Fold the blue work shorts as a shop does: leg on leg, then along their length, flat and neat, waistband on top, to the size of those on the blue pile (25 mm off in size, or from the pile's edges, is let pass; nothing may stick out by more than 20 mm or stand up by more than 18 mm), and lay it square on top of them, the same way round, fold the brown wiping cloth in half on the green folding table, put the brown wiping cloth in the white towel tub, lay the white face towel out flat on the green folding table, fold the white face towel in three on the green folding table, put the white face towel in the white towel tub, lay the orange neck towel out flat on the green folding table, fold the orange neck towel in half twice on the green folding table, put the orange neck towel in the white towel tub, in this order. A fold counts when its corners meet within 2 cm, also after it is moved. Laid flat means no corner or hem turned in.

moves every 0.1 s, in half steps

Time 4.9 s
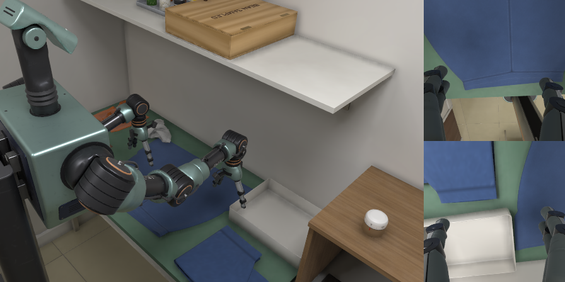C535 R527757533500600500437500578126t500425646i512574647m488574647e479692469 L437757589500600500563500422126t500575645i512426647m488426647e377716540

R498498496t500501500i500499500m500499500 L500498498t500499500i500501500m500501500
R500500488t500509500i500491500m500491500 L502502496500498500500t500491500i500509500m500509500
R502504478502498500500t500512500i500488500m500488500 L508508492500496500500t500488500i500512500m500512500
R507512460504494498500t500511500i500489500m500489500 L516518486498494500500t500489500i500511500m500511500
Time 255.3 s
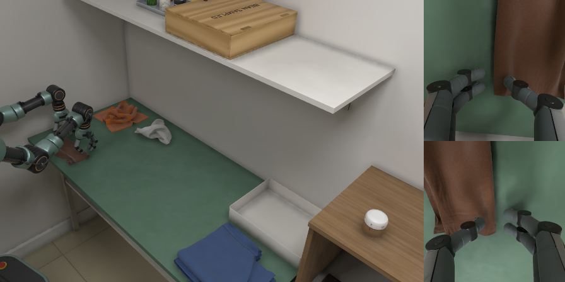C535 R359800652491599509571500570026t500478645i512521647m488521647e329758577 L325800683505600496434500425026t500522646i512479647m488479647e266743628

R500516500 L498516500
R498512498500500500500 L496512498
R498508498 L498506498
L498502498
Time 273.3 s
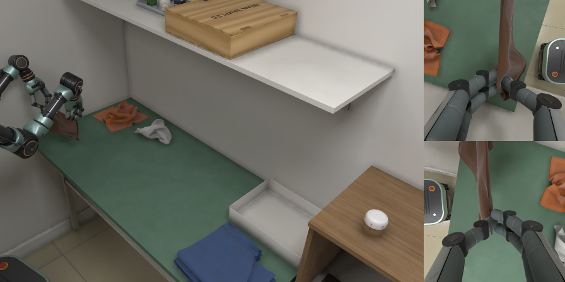C535 R354753648482593531553482583000t500495646i512503647m488506647e327733569 L315753673537593497447518417000t500518644i512503644m488503645e254733615

B504479497
B505474496
B505468495
R500498496 B506463494
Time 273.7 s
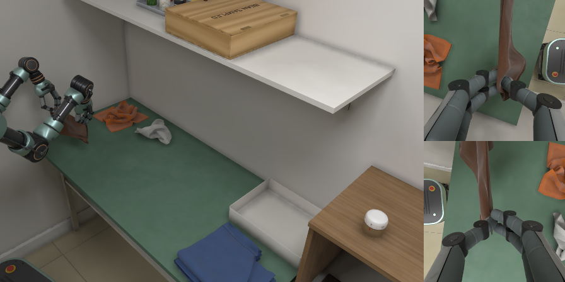C535 R367753642483593531554482582000t500495646i512503647m488506647e338733564 L329753667536593496446518418000t500518644i512503644m488503645e265733610

B507460493
B508455492
B508450491
B509446491
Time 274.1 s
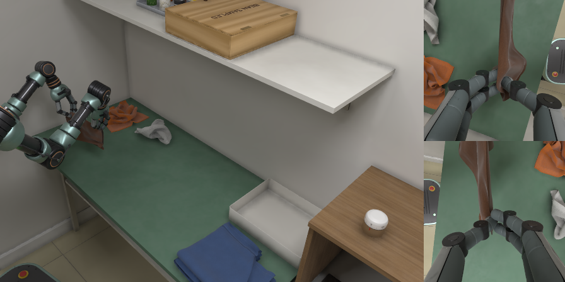C535 R389753631484593532556482581000t500495646i512503647m488506647e356733554 L351753657536593495444518419000t500518644i512503644m488503645e285733603

B510442490
B510441490
B511436489
B511435489
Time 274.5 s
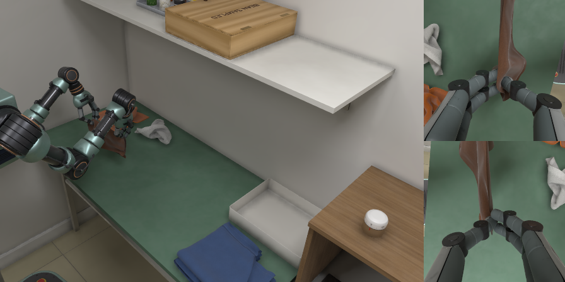C535 R417753616484593532559482579000t500495646i512503647m488506647e381733540 L380753643536593495442518421000t500518644i512503644m488503645e312733591

B511433489
B512430488
B512430488
B512429488
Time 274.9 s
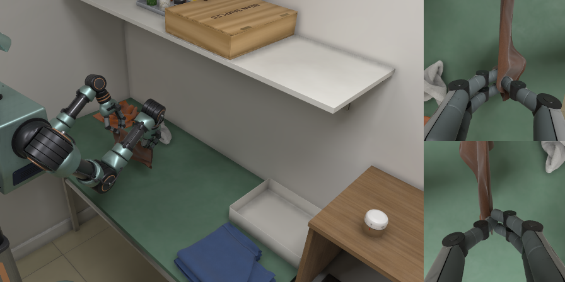C535 R449753598485593533561482577000t500495646i512503647m488506647e410733524 L413753626536593493439518423000t500518644i512503644m488503645e342733577

B512429488
B512428488
B512428488
B512428488
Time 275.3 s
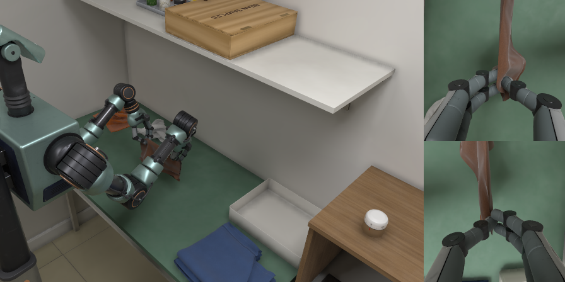C535 R480753578487593533564482575000t500495646i512503647m488506647e439733505 L445753608535593492436518425000t500518644i512503644m488503645e373733561

B511431488
B511432488
B511434489
B511436489
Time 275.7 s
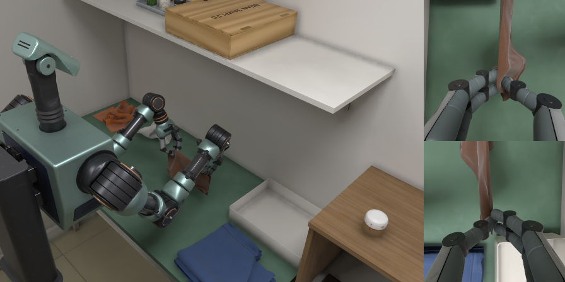C535 R510753558488593534567482572000t500495646i512503647m488506647e466733487 L476753589535593491433518428000t500518644i512503644m488503645e402733545

B511439490
B510442490
B509445491
B508450492
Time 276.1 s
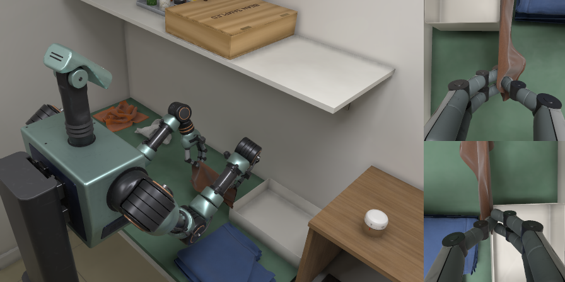C535 R534753540489593534569482570000t500495646i512503647m488506647e488733470 L501753572535593490431518430000t500518644i512503644m488503645e426733530

B508453492
L494498502 B508457492
B507463493
B506466494
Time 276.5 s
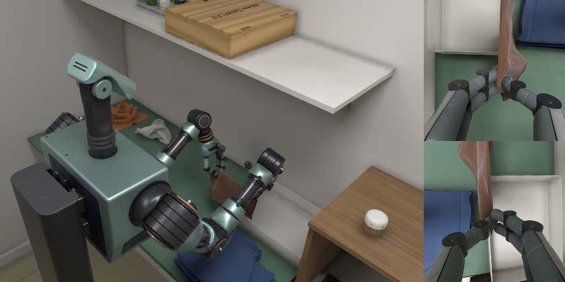C535 R551753527490593535571482569000t500495646i512503648m488506647e505733457 L519753560534593489430518431000t500518644i512503644m488503645e444733519

B505472496
B504477497
B503483497
B502488497
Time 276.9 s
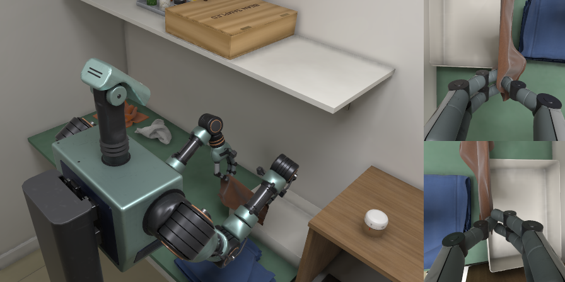C535 R560753520490593535571482568000t500495646i512504648m488506647e514733450 L528753553534593489429518432000t500518644i512503644m488503645e454733512

B501493499
hold
hold
hold
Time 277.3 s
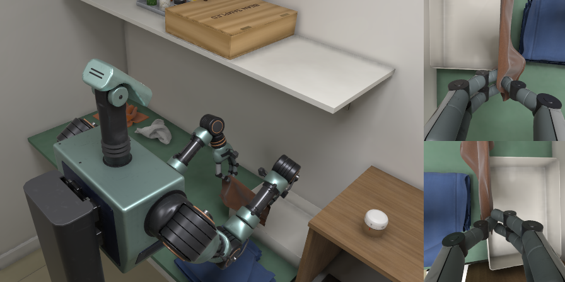C535 R560753520490593535571482568000t500495646i512504648m488506647e515733449 L528753553534593488429518432000t500518644i512503644m488503645e455733511

hold
hold
hold
B502498500
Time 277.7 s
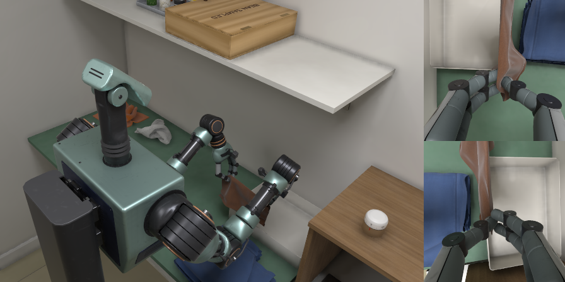C535 R560753520490593535571482568000t500495646i512504648m488506647e515733449 L528753553534593488429518432000t500518644i512503644m488503645e455733511

B511491498
B523482496
B532475495
B534473495
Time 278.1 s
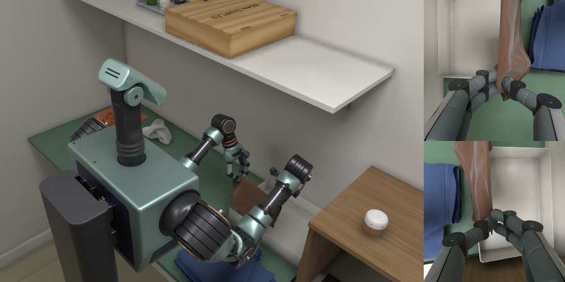C535 R574753520491593535572482567000t500495646i512504648m488506647e526733449 L543753553535593488428518433000t500518644i512503644m488503645e467733512

B527478496
B514489498
hold
hold
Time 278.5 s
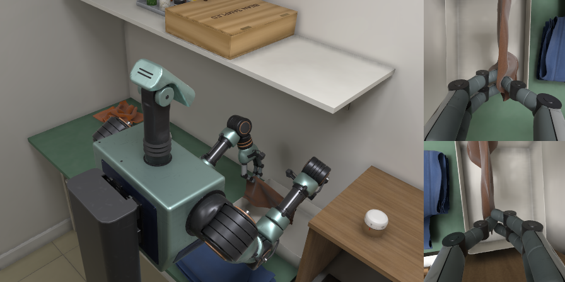C535 R583753519490593535573482567000t500495646i512504648m488506647e535734449 L551753553534593488428518433000t500518644i512503644m488503645e477734512

hold
hold
hold
hold
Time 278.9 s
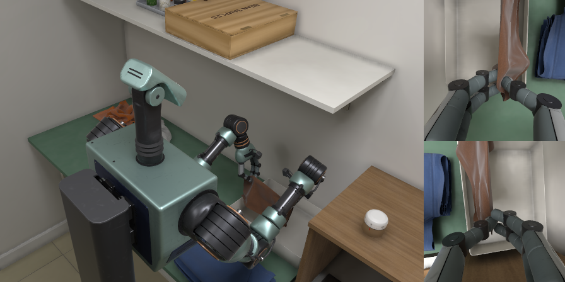C535 R582753519491593535573483567000t500495646i512504648m488506647e535733449 L551753553534593488428518433000t500518644i512503644m488503645e476733513

hold
hold
hold
hold
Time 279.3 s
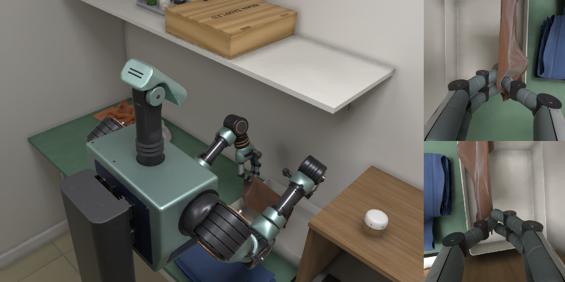C535 R581753519491593535572482567000t500495646i512504648m488506647e535733449 L550753553534593488428518433000t500518644i512503644m488503645e477734512

hold
R502502498498500500500 L502502500500500502500
R500504498496500500500 L498504498500500504500
R496508498494500502500 L496508494498500506500
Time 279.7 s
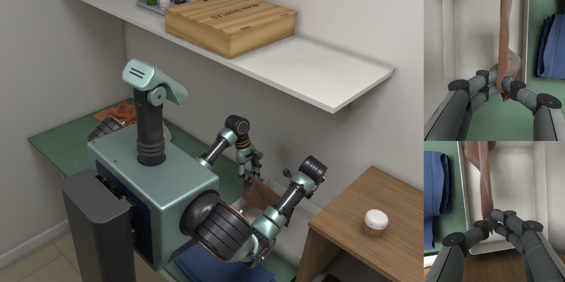C535 R582754519490594533572484567000t500495646i512504648m488506647e535733450 L550754553532594488427516433000t500518644i512503645m488503645e477733513

R496512496492498502500 L496512494498498508500
R498514494490498502500 L496516494498498510500
R498516494488500502500 L496518494498500512500
R498518496486500502500 L498518492498500512500
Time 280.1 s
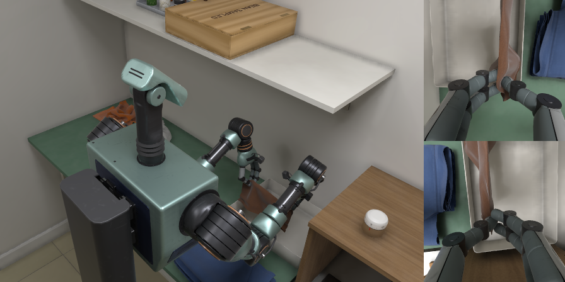C535 R581757518489596526572490568000t500495646i512504648m488506647e536732451 L550758552526596486427510432000t500518644i512503645m488503645e478732512

R498518496486498502500 L498516494498498512500
R496518496488498502500i500493496 L496518494498498512500
R496518496488498502500 L496518494498500512500
R496518494486500502500 L496520492498500512500
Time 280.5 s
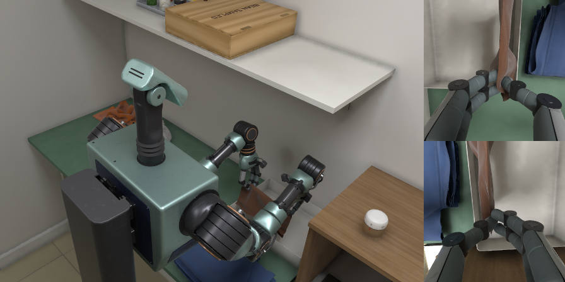C535 R581763517486598515571499570000t500495646i512504647m488506647e537730453 L549763551516598484427501432000t500518644i512503644m488503645e480731512

R498518494488500502500 L496518494498498512500
R498518496488498502500 L496518494498498512500
R498518496488498502500 L496518494496498512500
R498518496488500502500 L496518494496498512500
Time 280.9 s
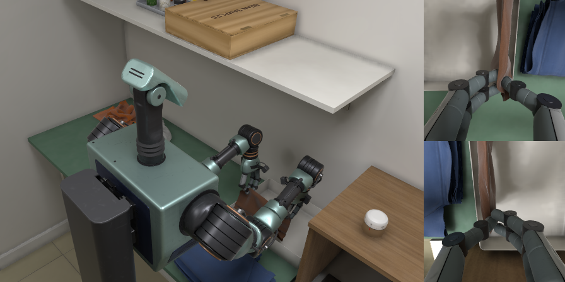C535 R581767516485599505571507570000t500495646i512504647m488506647e538728455 L549767550507598482428492431000t500518644i512503644m488503645e482729513

R498520494488500502500 L496518494498500512500
R498516494488498502500 L498516494498500510500
R498514496490498502500 L498514494498498510500
R498510496492500500500 L496512496
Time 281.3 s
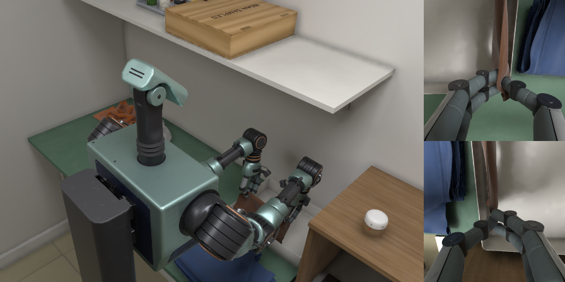C535 R581771516483599498570514570000t500495646i512504647m488506647e539726457 L548771549500598481430486430000t500518644i512503644m488503645e484727514

R498506496494500500500 L496506496500500504500
R498502498 L496502498
hold
hold
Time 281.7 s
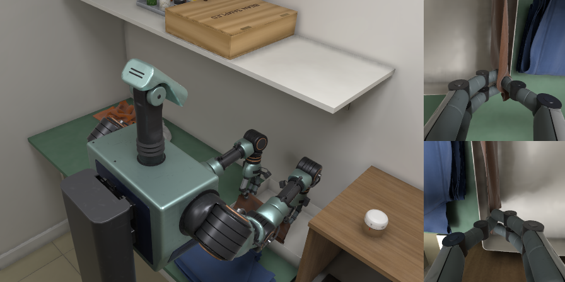C535 R581772516483598495570516570000t500495646i512504647m488506647e540725458 L548772548498598481430485430000t500518644i512503644m488503645e485726514

hold
hold
hold
hold
R500498496
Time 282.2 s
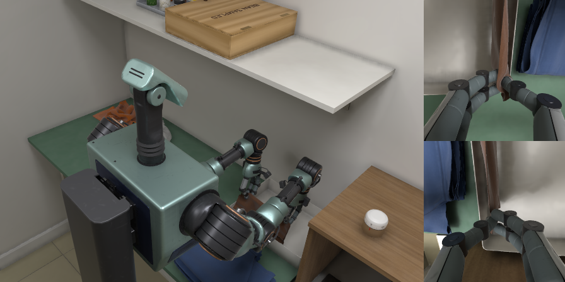C535 R581772516483598495570516570000t500495646i512504647m488506647e540725458 L548772548498598481430485430000t500518644i512503644m488503645e485726514

hold
hold
R498498498
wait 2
R500498500 L500498500
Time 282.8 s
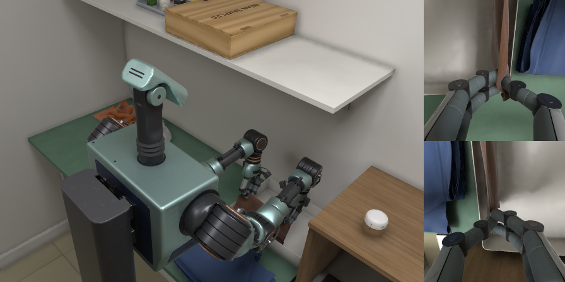C535 R581772515483598495570516570000t500495646i512504647m488506647e540725457 L548772548498598481430485430000t500518644i512503645m488503645e485726514

R502498502 L502498502
R506496504502500498500 L504496504504500500500
R508496506 L506496508506500500500
R510496508504500496500 L508496510506500500500
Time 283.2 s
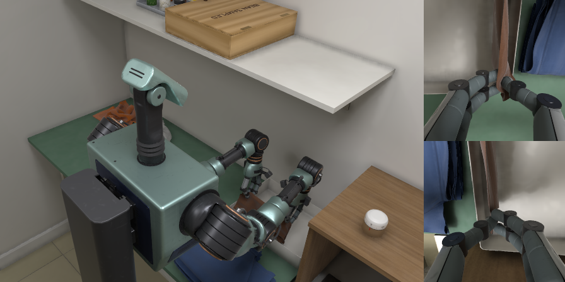C535 R582772517484599496570515570000t500495646i512504647m488506647e541724458 L549772550498598483430486430000t500518644i512503645m488503645e485725515

R512498510504500496500 L510498512506500500500
R512498510504500496500 L512496512506502500500
R510496508502500496500t500509496i500492497m500492497 L510496510506502500500
R508496506502500496500i500493497m500493497 L508496508506500498500
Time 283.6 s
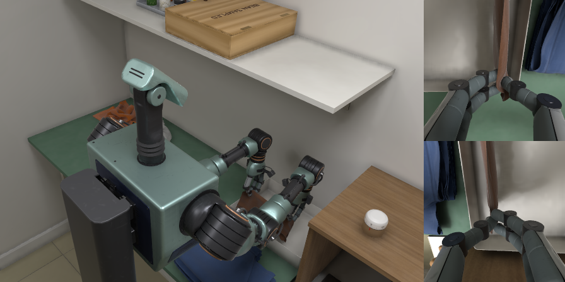C535 R585772519486599498571511570000t500495646i512504647m488506647e542722459 L552772553497599487429489430000t500518644i512503645m488503645e487723516

R506498504502500498500 L504498506
R502498502t500510495i500491496m500491496 L502498502502500500500
Rt500512494i500490495
Rt500513494i500489495m500489495
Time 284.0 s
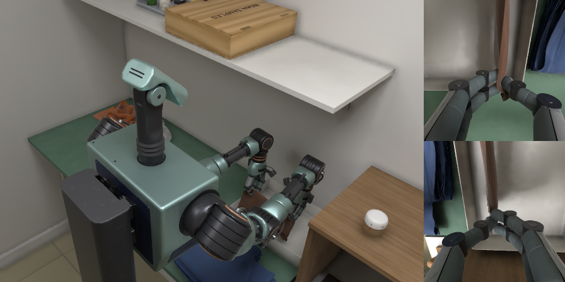C535 R586772520487599499571510570000t500495646i512504647m488506647e543722459 L553772554497599489429490430000t500518644i512503645m488503645e488722516

Rt500512494i500490495m500490495
Rt500508496i500493497m500493497
hold
hold
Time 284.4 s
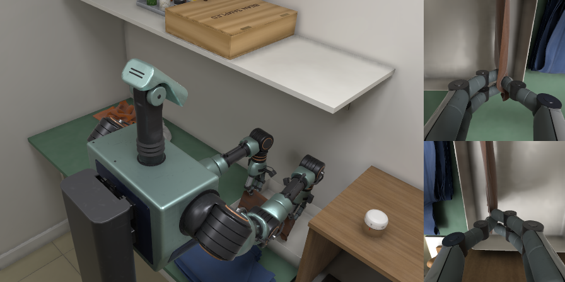C535 R586772520487599499571510570000t500495646i512504647m488506647e543722459 L553772554497599489429490430000t500518644i512503645m488503645e488722516

R500498498
hold
hold
R498502498 L496502500
R498506498502500498500 L498506500
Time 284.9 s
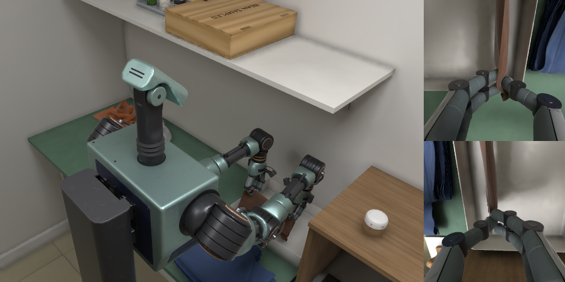C535 R586772520487599499571510570000t500495646i512504647m488506647e543721459 L553772554497599489429490430000t500518644i512503645m488503645e488722516

R498512498 L498510500502500498500
R500514500 L500514500
R502516500502500498500 L500518500502500498500
R502520502504500496500 L502518504502500496500
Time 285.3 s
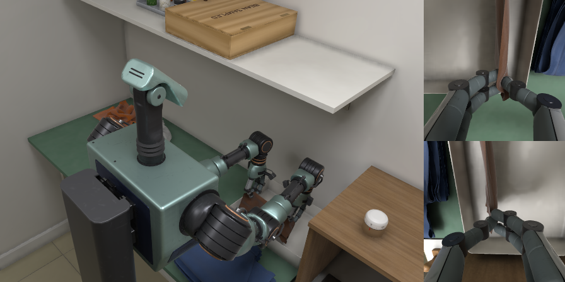C535 R587775521488599500571508570000t500495646i512504647m488506647e543722459 L554775554499600490429492430000t500518644i512503645m488503645e487723516

R502522502504500496500 L502520504504500496500
R504520504504500496500 L502520504504500496500
R506518504504500496500 L504520504504500494500
R504518504504500494500 L504518506506500494500
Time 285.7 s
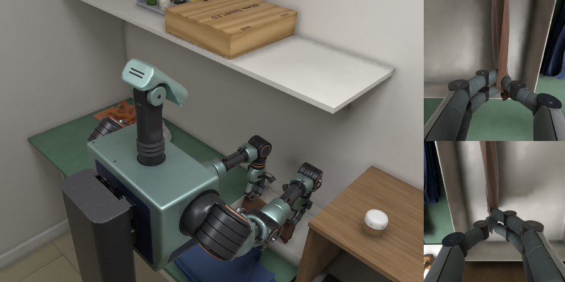C535 R588780522491600503571505570000t500495646i512504647m488506647e543723458 L555780555501600492429495429000t500518644i512503645m488503645e487724516

R506518506506500494500t500509496 L504518506506500494500
R506518506506500494500 L506516506506500494500
R508516506506500492500 L506516508506500494500
R508516508508500492500 L508516508508500494500
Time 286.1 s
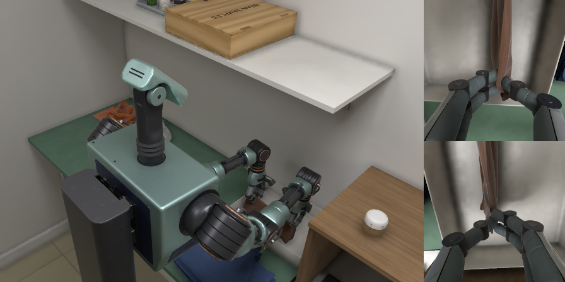C535 R590785524496600507571498570000t500495646i512504647m488506647e542724457 L557785557506600497429502429000t500518644i512503645m488503645e486725515

R508514508508500492500 L508516510508500492500
R508514508508500492500m500492497 L508514508506500492500
R508516508508500492500m500493497 L508514510506500492500
R510516508506500492500 L508514510508500492500
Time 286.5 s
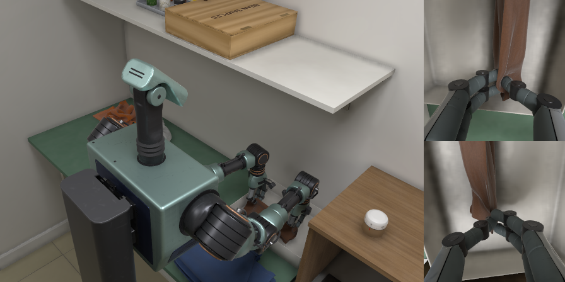C535 R592789526501599513571490570000t500495646i512504647m488506647e541726456 L559789559511599502430510430000t500518644i512503645m488503645e485726515

R510514510506500494500 L510514510508500492500
R510512510508500494500 L510514508508500492500
R510514510508500492500 L510514510508500492500
R510516508508500492500 L508514510506500494500
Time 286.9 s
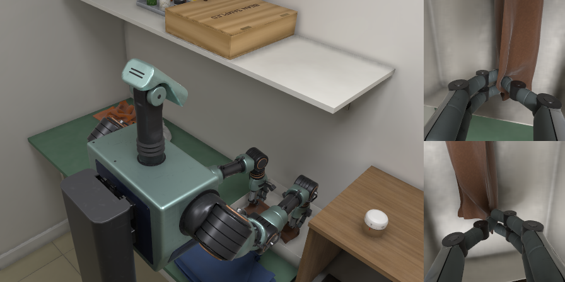C535 R595792529506598518570483569000t500495646i512504647m488506647e541725456 L562792562517598508430518431000t500518644i512502645m488503645e484726515

R510514508508500492500 L508514510508500492500
R510514508508500492500 L510514510508500492500
R510512510508500490500 L510514508508500492500
R510512510508500490500 L510510510508500490500
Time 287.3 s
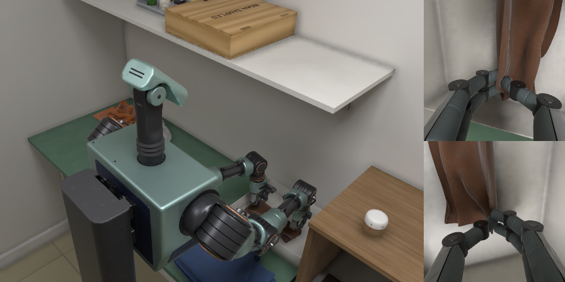C535 R598796532512596524568474568000t500495646i512503647m488506647e541726456 L565796565522597514432526432000t500518644i512502645m488503645e484726515

R508514510508500492500 L508512510508500490500
R510512508508500492500 L508512510508500492500
R510510508508500492500 L508512510508500492500
R508510506508500492500 L508508508508500492500
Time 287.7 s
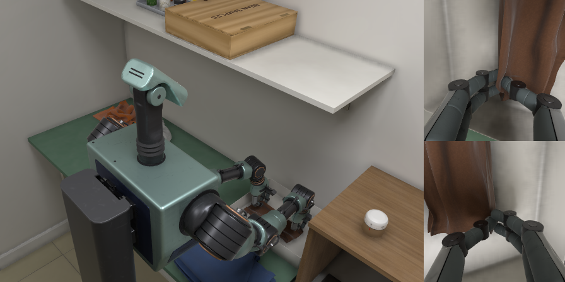C535 R600799534518594530567466566000t500495646i512503647m488506647e542726455 L567799567529594519433534434000t500518644i512502645m488503645e484727515

R506506504506500494500 L504506504
R504502502 L502502502504500496500
L500500502
hold
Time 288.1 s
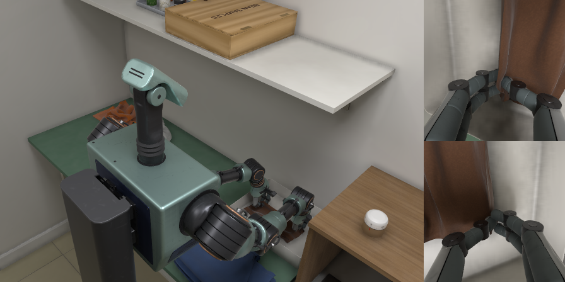C535 R601800536520592532566463566000t500495646i512503647m488506647e542726455 L568800568531592522434538435000t500518644i512502645m488503645e484727515

L498496500
hold
R498498498
hold
R498496498t500506497i500496498m500496498 Lt500490496i500504497m500505497
R498494498t500495499i500506499m500505499 L498494498t500497499i500491500m500492500
